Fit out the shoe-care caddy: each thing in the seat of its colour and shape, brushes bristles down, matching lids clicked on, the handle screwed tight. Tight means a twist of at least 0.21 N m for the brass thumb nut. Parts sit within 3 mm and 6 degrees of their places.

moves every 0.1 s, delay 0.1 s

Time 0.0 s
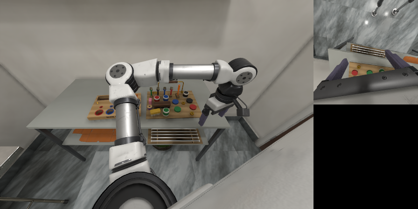C544 R561594325501600501409501458110e470545329 E475544

hold
B504501495
B513505483
B526510467
B538514451
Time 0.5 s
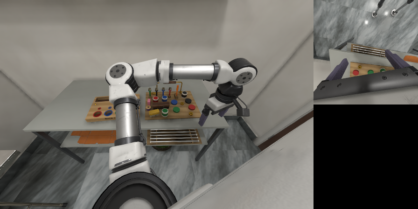C544 R561594325501600501409501459110e470545329 E475544

B548516439
B554518431
B556518428
B554518430
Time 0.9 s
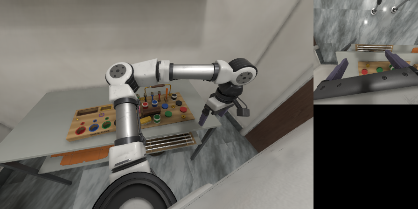C544 R562597325501600501408501460110e471548327 E475544

B549516438
B540514449
B529510463
B515505480
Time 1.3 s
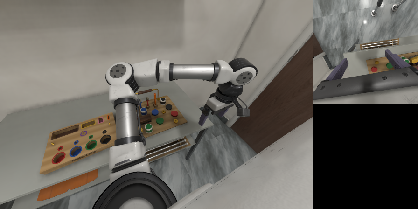C544 R563594321501600500408501460110e472546324 E475544

hold
hold
hold
hold
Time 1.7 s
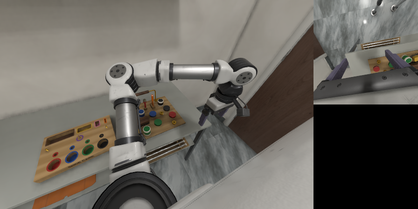C544 R563592324501600501410501457110e473544327 E475544

hold
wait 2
E510504
E535514
E567527
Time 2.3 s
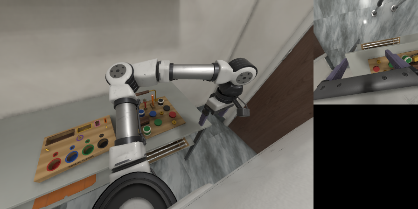C544 R563592324501600501410501457110e473544327 E475545

E593537
E600540
E585534
hold
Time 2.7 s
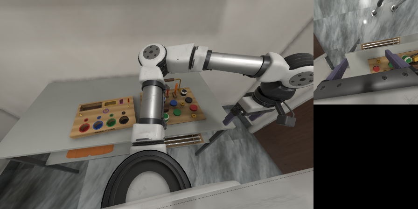C551 R585593308501600500401501483110e499545335 E493552

hold
hold
hold
hold
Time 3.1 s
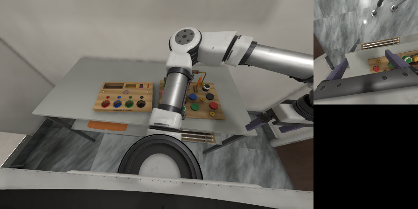C555 R598590287501600500400501506110e521542333 E504556

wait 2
R494500507
R487500515500500500460
R477504527500501500460
R470508535500503500460
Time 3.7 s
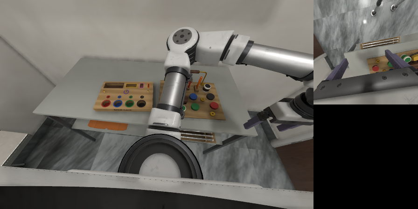C556 R596590289501600500400501507110e518542334 E504556

R466512540500504500500
R465514541500505500500
R464515541500505501466
R464515541500505501500
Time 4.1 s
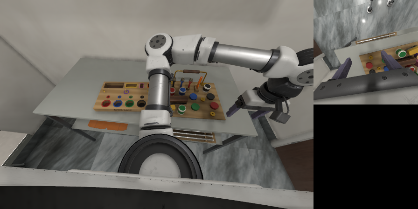C556 R584594305501600500401501512080e500548338 E504556

R465515541500505500500
R465516541500505500500
R465516542500505500500
R465515542501505501500
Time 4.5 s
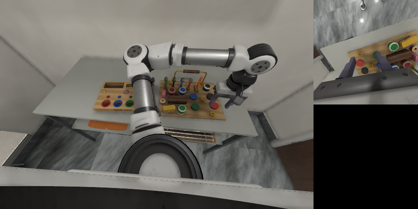C556 R569601322501600500402501519061e480556338 E504556

R465515541501505501500
R465515541500505500500
R465516542500505500500
R465516542500505500500
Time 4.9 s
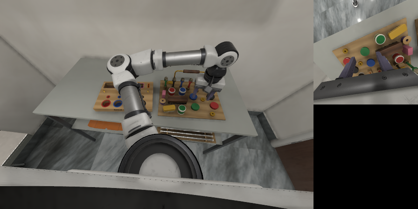C556 R554607339501600500403501526061e465563334 E504556

R465516541501505500500
R465515542501505500500
R465515542
R467516541500502500500
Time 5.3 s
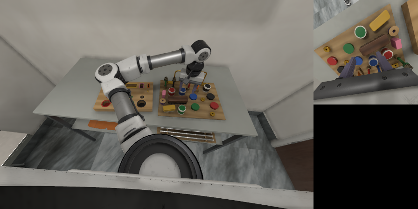C556 R540613356501600500406501533061e454569329 E504556

R470519537
R474520530
R484519519
R493516508
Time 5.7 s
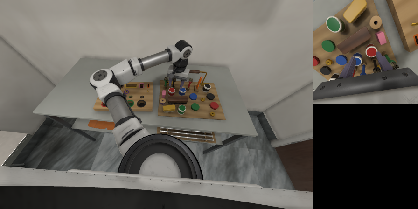C556 R527621371501600500406501535061e449573326 E504556

R499510502
hold
R500501500
hold
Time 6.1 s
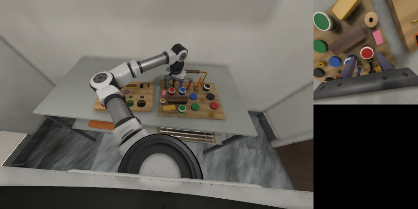C556 R525625373501600500406500535061e448575326 E504556

hold
R499507502
R498515503501500501500
R498522503
R500522501
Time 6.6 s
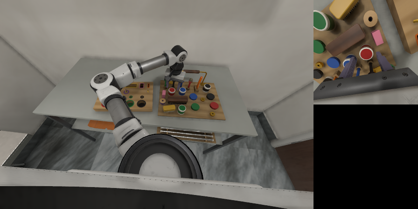C556 R525628374500600501406500534061e448576326 E504556

R500519500
R500514499
hold
R500502500
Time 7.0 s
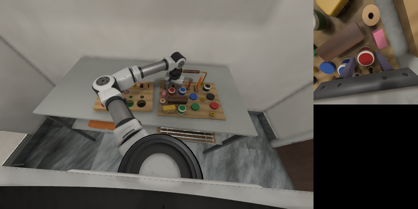C556 R525636374499600501406499535061e448579325 E504556

hold
hold
R500500500500500500480
hold
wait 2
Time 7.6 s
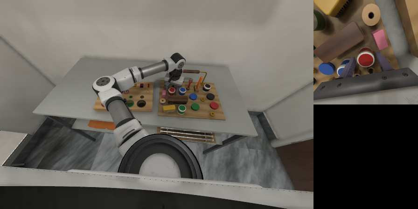C556 R525637374499600501406499534054e448580325 E504556

hold
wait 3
R500491500e500500500
R499479500
R497464500
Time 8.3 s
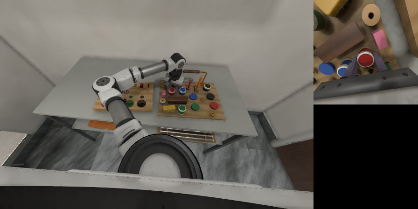C556 R525636374499600501406499534045e448580325 E504556

R494455499
R488458497500499500500
R480468495500496500500
R468482493500492500500
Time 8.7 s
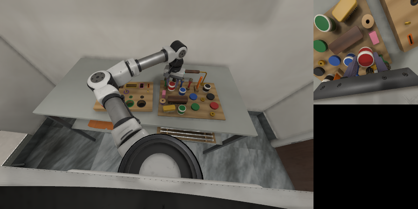C556 R522620373500600501406499534045e446572324 E504556

R458493490500489500500
R450499488499488500500
R447500487499487500500
R446500487500486500500
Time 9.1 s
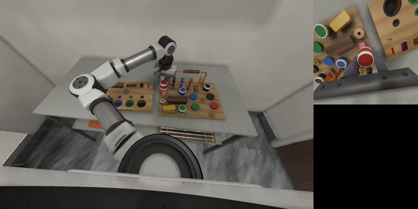C556 R506615369500600501402499521045e435570315 E504556

R446500487500486500500e470508461
R446500487500486500500e473504460
R445500488500486500500e475488457
R445500487500486500500e479483458
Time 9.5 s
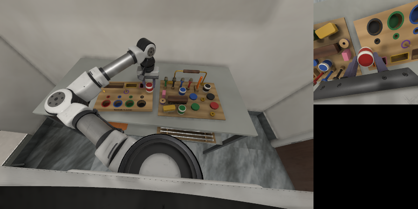C556 R484615364500600501400500502045e423572299 E504556

R446499487500486500500
R446500487499486500500
R445500488500486500500
R445500487500486500500
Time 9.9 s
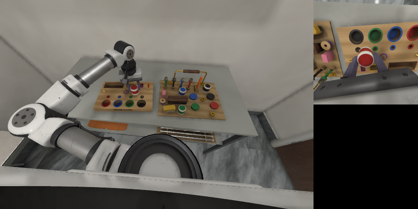C556 R462615359500600501402500482045e415568282 E504556

R446500487500486500500
R446499487500486501500
R446500488500486501500
R447500488500488500500
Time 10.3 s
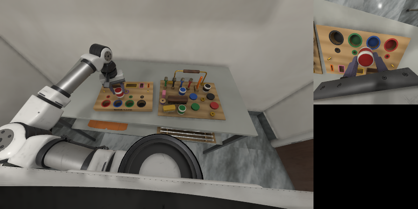C556 R440615354500600501407500463045e411568268 E504556

R451503489500491500500
R462511491500495500500
R475521494
R488523497
